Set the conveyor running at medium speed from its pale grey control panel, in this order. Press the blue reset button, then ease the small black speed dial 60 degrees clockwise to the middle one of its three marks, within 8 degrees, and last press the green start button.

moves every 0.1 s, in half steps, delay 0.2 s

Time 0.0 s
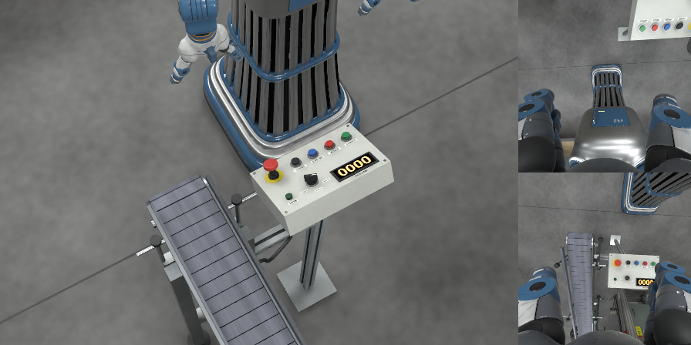C567 R468872477500600500588500547114t500428616i515570617m485570617e461797551 L573879523500600500412500453114t500572616i515429617m485429617e579795595

hold
R504506501500498500500t500505500i500494500m500494500
R513514504498496498500t500511500i500488500m500488500
R527532505496490499500t500511500
R544550508491484498500t500510499i500490499m500490499
R557566510489480498500t500510499i500490499m500490499
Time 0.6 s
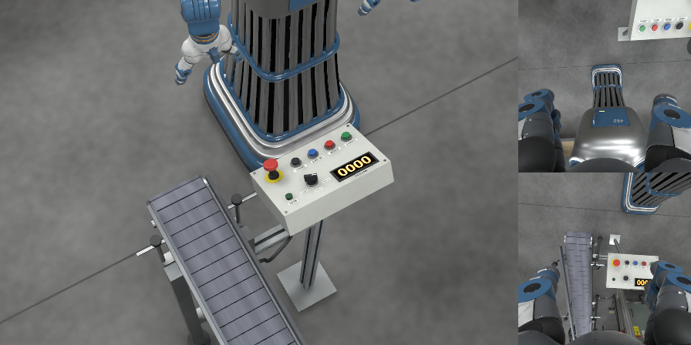C567 R471876477501600499586500551101t500437617i515561618m485561618e461797551 L573879523500600500412500453114t500572616i515429617m485429617e579795595

R563574510489476496500t500511500i500489500m500489500
R565578512489476496500t500511500i500488500m500488500
R565578512489476496500t500512500i500488500m500488500
R565578512489476496500t500502500i500499500m500499500
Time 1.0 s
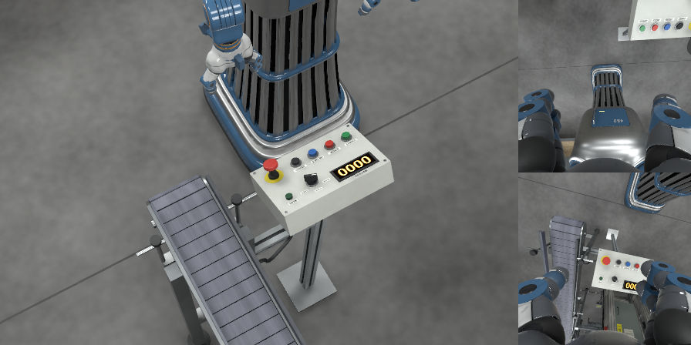C567 R485892479504600491576503564079t500448616i515550617m485550617e463798548 L573879523500600500412500453114t500572616i515429617m485429617e579795595

R565576512489476496500t500507500i500494500m500494500
R567576512489476496500t500503500
R567578510489476494500t500504500i500496500m500496500
R565578510487476494500t500510498i500491499m500491499
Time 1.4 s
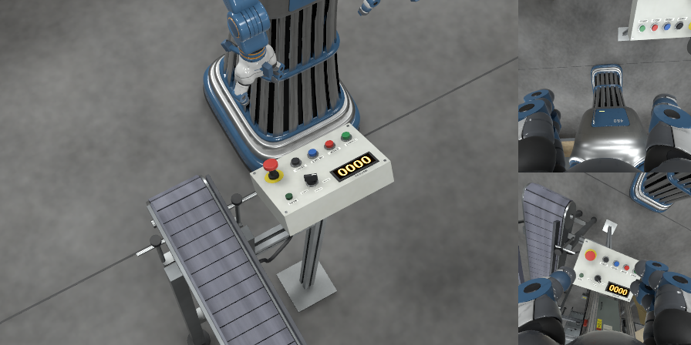C567 R500909482509598484563506577066t500455616i515544618m485544618e468803540 L573879523500600500412500453114t500572616i515429617m485429617e579795595

R563578512487476496500t500502500i500498500m500498500
R565578510489476496500i500500499m500500499
R563580508489476496500i500502500m500502500
R560582503487476496500t500498500i500502500m500502500
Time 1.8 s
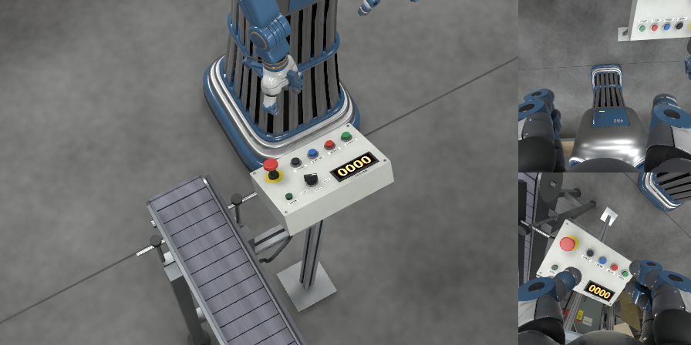C567 R514927484516596478548512587057t500459616i515539617m485539617e480810530 L573879523500600500412500453114t500572616i515429617m485429617e579795595

R557582499487476496500
R548574493489478498500
R535564489491482498500
R520546488493488497500 L498498502
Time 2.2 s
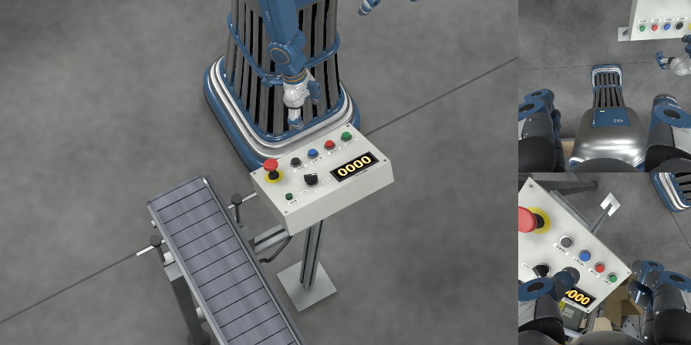C567 R527945484523594474532518593060t500458616i515541617m485541617e500822524 L573879523500600500412500453114t500572616i515429617m485429617e579795595

R508530490496492499500
R503514495
R502504498
hold
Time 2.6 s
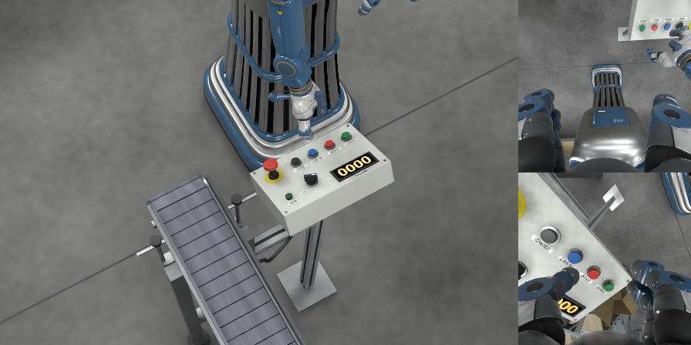C567 R530953482526593473526520594061t500457616i515541617m485541617e505830521 L573879523500600500412500453114t500572616i515429617m485429617e579795595

hold
R498502498
R502514491
R505526485
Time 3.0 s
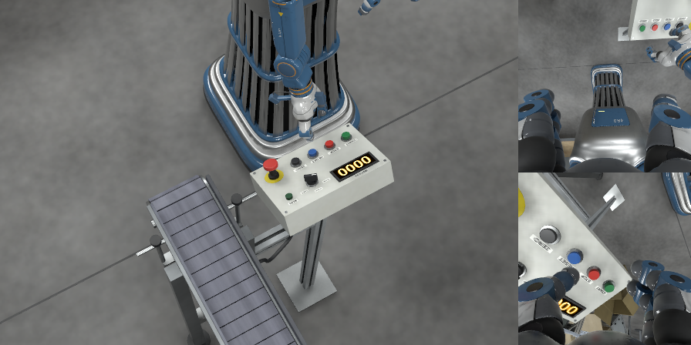C567 R530953482526593473526521594061t500457616i515541617m485541617e506830521 L573879524500600500412500453114t500572616i515429617m485429617e579795595

R508532480
R509534482
R506526487
R504516491498500498500
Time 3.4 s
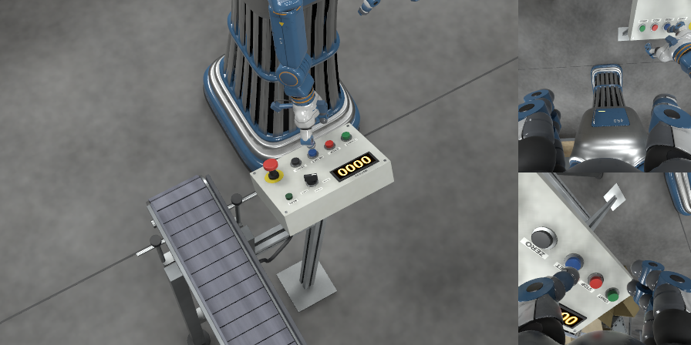C567 R531960478525593473526520594061t500457616i515541617m485541617e506837518 L573879523500600500412500453114t500572616i515429617m485429617e579795595

R504510497
hold
hold
Rt500498501
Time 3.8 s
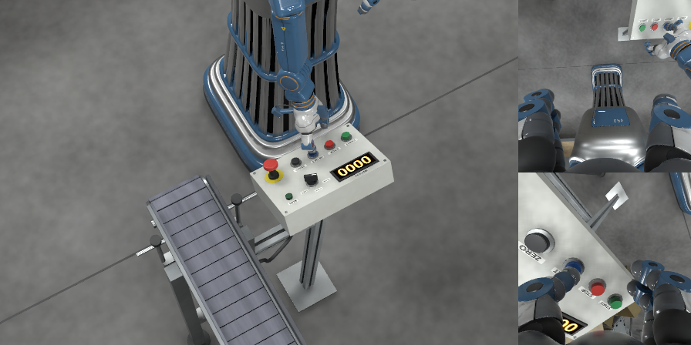C567 R532961477526592471526522594059t500459615i515541617m485541617e508839518 L573878524500600500412500453114t500572616i515429617m485429617e579795595

R502504500t500501501i500497500m500497500
R499494504t500507501i500492500m500492500
R495478505502498502500t500511500i500488500m500488500
R491460496498496502500t500512500i500488500m500488500
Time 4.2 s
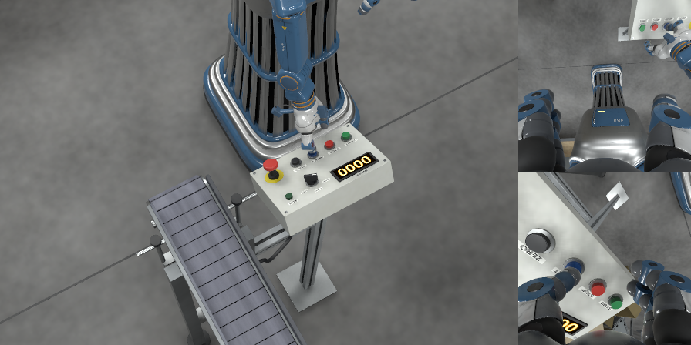C567 R531961477526592471526522594056t500460616i515539617m485539617e508838518 L573879524500600500412500453114t500572616i515429617m485429617e579795595

R486446480493492503500t500509500
R483446454491490506500t500504499i500497499m500497499
R484452426489488506500t500501500i500498500m500498500
R483458410487488509500t500501500
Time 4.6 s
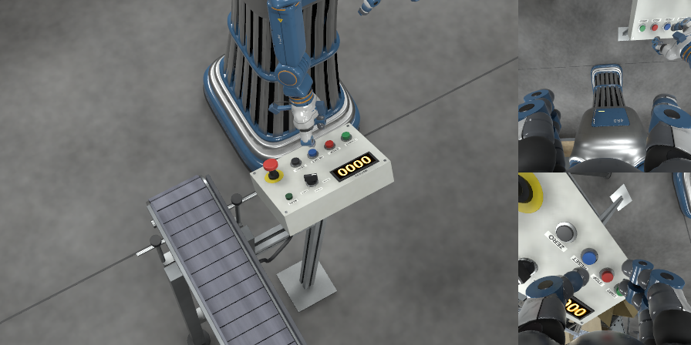C567 R529951472524592468521527594035t500471616i515529617m485529617e501831519 L573878524500600500412500453114t500572616i515429617m485429617e579795595

R482464408485488509500t500507498i500494499m500494499e433520482
R489476419487490507500t500501500i500499500m500499500e454528484
R496490436491492504500t500501500i500499500m500499500e471536485
R501512453494496503500t500504499i500496499m500496499e487544484
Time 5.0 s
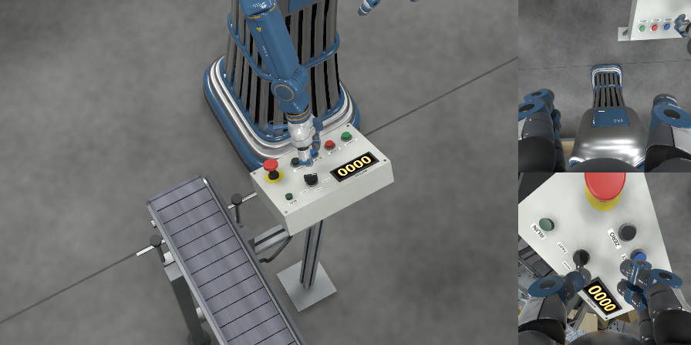C567 R526943452522590462511537592029t500474615i515526617m485526617e486835515 L573879523500600500412500453114t500572616i515429617m485429617e579795595

R506528466496498501500t500503501i500496501m500496501e501544485
R506528478t500503501
R506520489t500503501i500496501m500496501
R504510497t500504500i500495500m500495500
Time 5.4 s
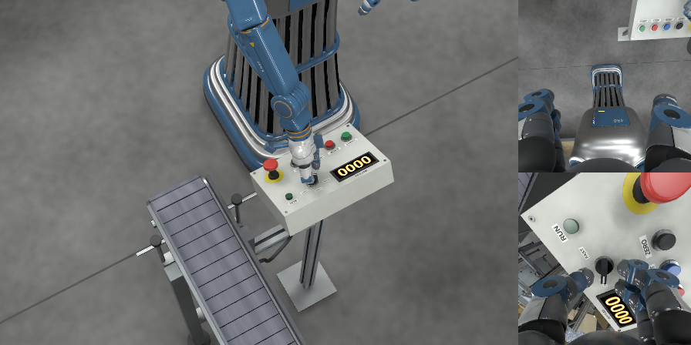C567 R526947445522589460508539592025t500476615i515524617m485524617e485843513 L573878523500600500412500453114t500572616i515429617m485429617e579795595

Rt500505500i500494500m500494500
Rt500505500i500494500m500494500
Rt500505500i500494499m500494499
Rt500505500i500493501m500493501
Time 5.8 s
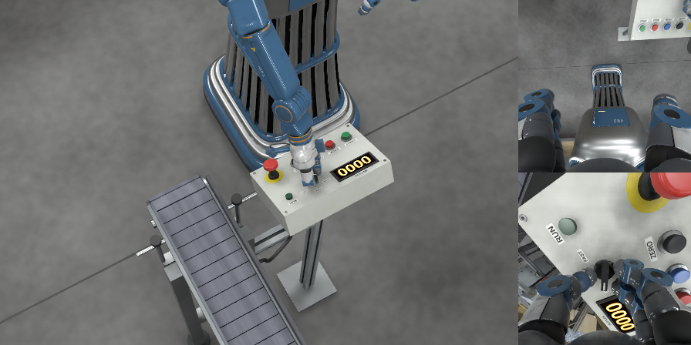C567 R527949444522589459508540591015t500480616i515518618m485518618e485846512 L573879524500600500412500453114t500572616i515429617m485429617e579795595

Rt500505500i500493502m500493502
Rt500505500i500493502m500493502
Rt500505500i500492500m500492500
R500500500t500504497i500494496m500494496
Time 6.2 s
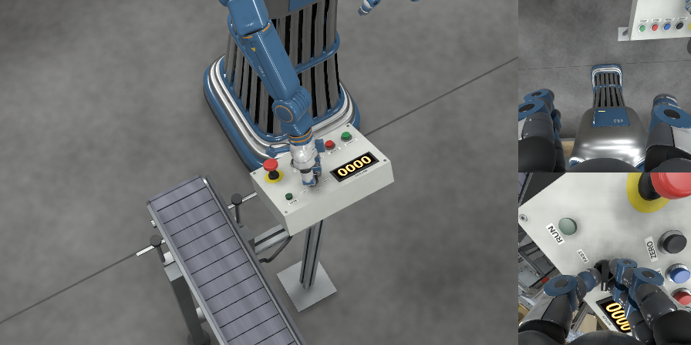C567 R527949444522589459508540591006t500485616i515514621m485514621e485846512 L573879524500600500412500453114t500572616i515429617m485429617e579795595

R500500500502504498500t500509494i500490493m500489493
R502500498503510495500t500514489i500486490m500486490
R500498498504520491500m500485490
R500498500508530486500i500484492m500483491
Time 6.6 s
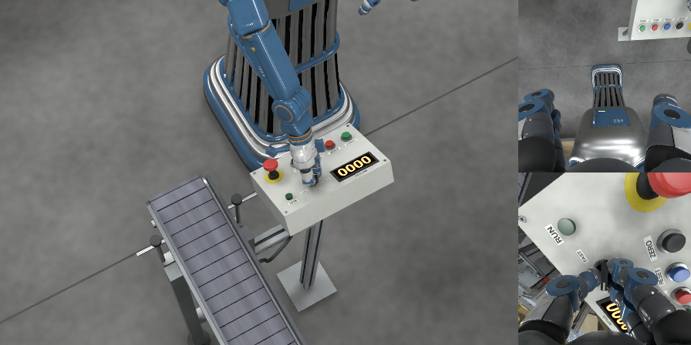C567 R527949444522589460512539592003t500486616i516512620m485513620e485846512 L573879523500600500412500453114t500572616i515429617m485429617e579795595

R500498502511540482500
R500498502512548479500i499485492
R500498500512552477500
R500498500512552475500
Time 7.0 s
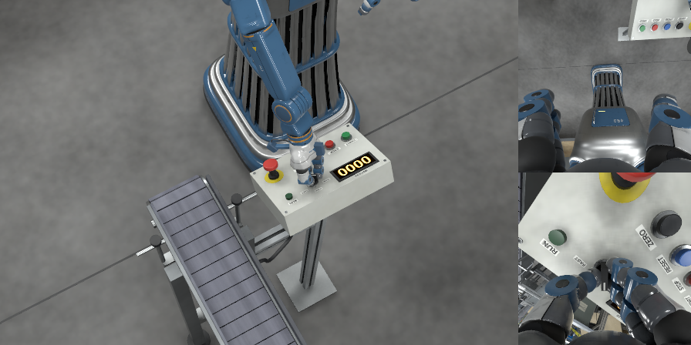C567 R527949444522589460542529586003t500486616i516511620m485512620e488845512 L573879524500600500412500453114t500572616i515429617m485429617e579795595

R498498500514552475500
R498498500514550477500
R498498500511542482500
R498498500507534484500t500512493i499490495m499488494
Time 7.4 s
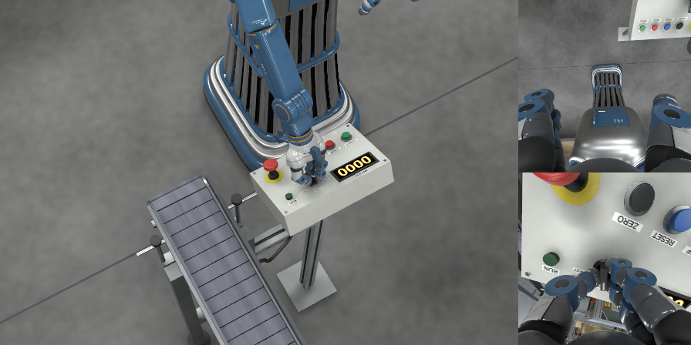C567 R527949444522589460576510564003t500485616i516510620m485511620e490844513 L573879523500600500412500453114t500572616i515429617m485429617e579795595

R498498500506524489500t500504498i500496498m500496498
R498498500505514493500t500499500i500501499m500501499
Rt500498500i500504499m500505499
R500500500i500503497m500504497
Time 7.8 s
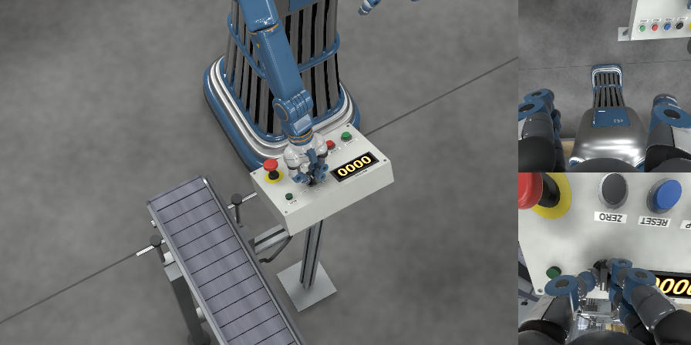C567 R527949444522589460588500548004t500485616i515511620m485512620e491844513 L573879524500600500412500453114t500572616i515429617m485429617e579795595

Rt500497500i500504499m500505499
Rt500494500i500508499m500508499
Rt500493500i500506499m500506499
Rt500496500
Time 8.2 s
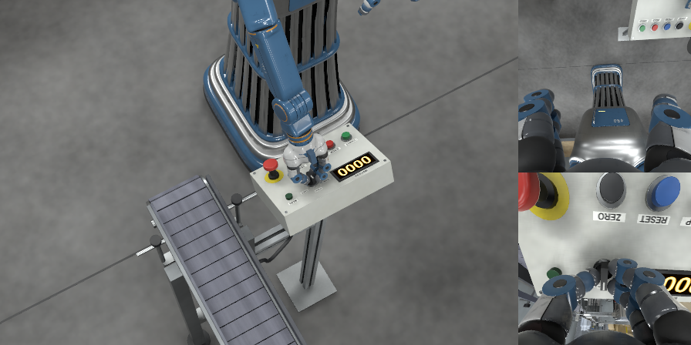C567 R527949444522589460588500548011t500482616i515515618m485516619e491844513 L573879524500600500412500453114t500572616i515429617m485429617e579795595

Rt500499500
R497492505t500497500i500505500m500504500
R494480509t500492500i500510500m500509500
R498470521t500486500i500515500m500514500
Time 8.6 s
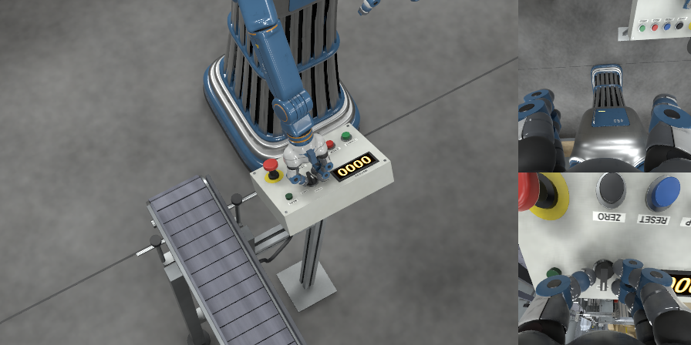C567 R527949444522589460588500548019t500478616i515520617m485520617e491844513 L573879523500600500412500453114t500572616i515429617m485429617e579795595

R504464534502500498500t500483500i500517500m500517500
R518472550503498495500t500485500i500516500m500516500
R539492564503496493500m500511500
R553508575504494491500
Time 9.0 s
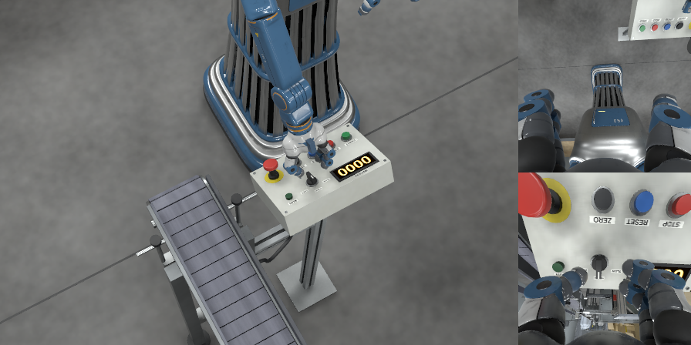C567 R528942451524589461588498548049t500463616i515535617m485535618e491834516 L573879524500600500412500453114t500572616i515429617m485429617e579795595

R562512580506494489500
R564514581506494489500
R565516585506494491500
R562516582506494491500
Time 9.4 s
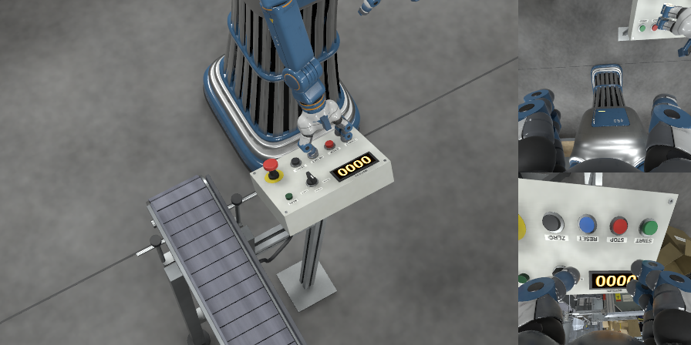C567 R541944468532588465585489552060t500458616i515541617m485541617e500830519 L573879523500600500412500453114t500572616i515429617m485429617e579795595

R560514578506494489500
R553520563504494491500
R542530537505496493500
R529538515503496495500
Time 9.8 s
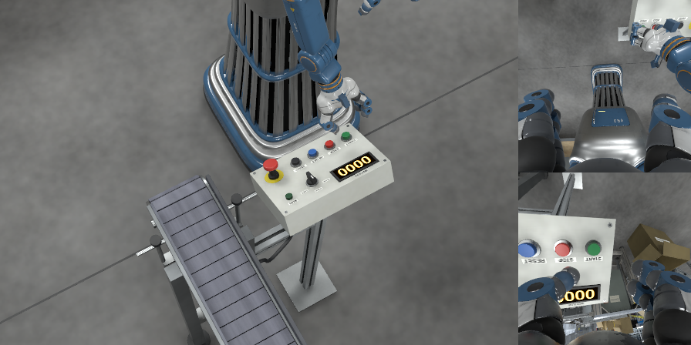C567 R554948485540587470582481555061t500458616i515541617m485541617e510830523 L573879524500600500412500453114t500572616i515429617m485429617e579795595

R518538497
R510530490
R504520491
R503512495
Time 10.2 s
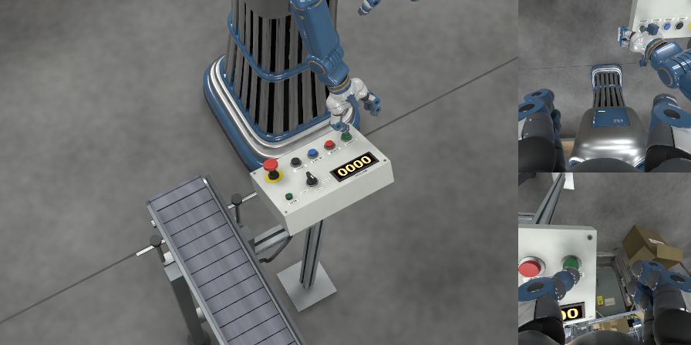C567 R559956485542586472580479556061t500458616i515541617m485541617e513838520 L573879523500600500412500453114t500572616i515429617m485429617e579795595

hold
R504508497
Rt500498500
hold
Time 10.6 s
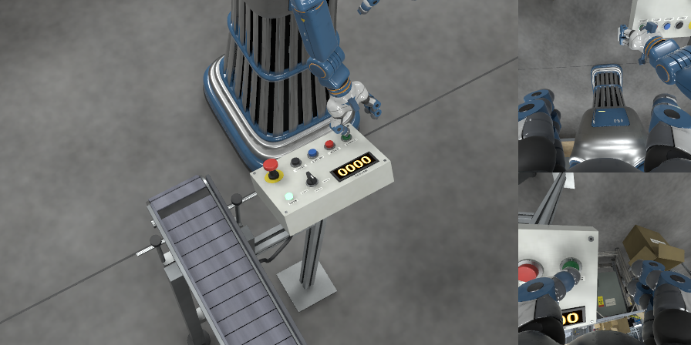C567 R559957485541586471581480555060t500459615i515541617m485541617e514839520 L573878524500600500412500453114t500572616i515429617m485429617e579795595

R502506500
R498496502
R496482509t500495501i500502500m500503500
R485456515t500488501i500508500m500508500
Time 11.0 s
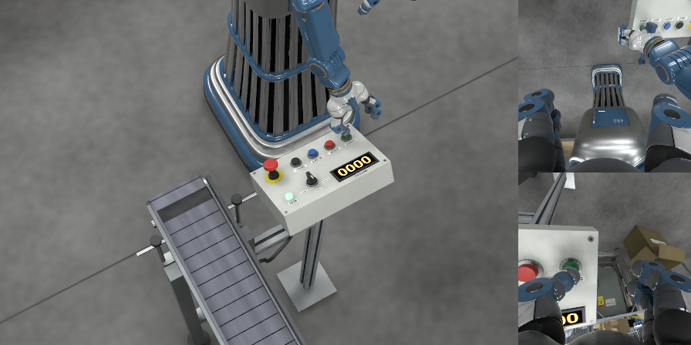C567 R559957485541586471581480556060t500458615i515541617m485541617e514838521 L573879524500600500412500453114t500572616i515429617m485429617e579795595

R473432517t500484500i500513500m500514500
R458420506t500483500i500518500m500518500
R450422493t500483500i500518500m500517500
R453434487t500484499i500519499m500519499
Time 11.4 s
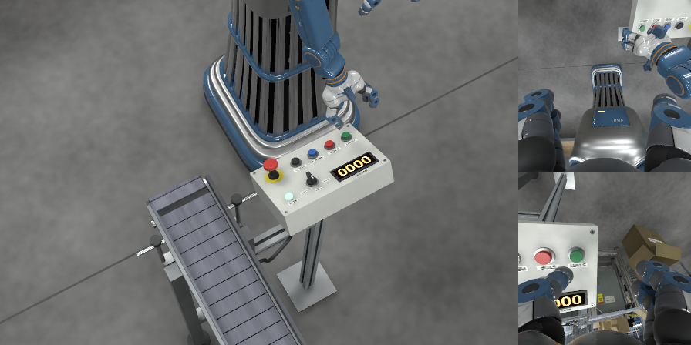C567 R554944487542586472580479556084t500445616i515551618m485552618e507826524 L573879524500600500412500453114t500572616i515429617m485429617e579795595

R461448485t500489499
R472464491i500508499 L500500500
R483476495
Rt500499500m500501500
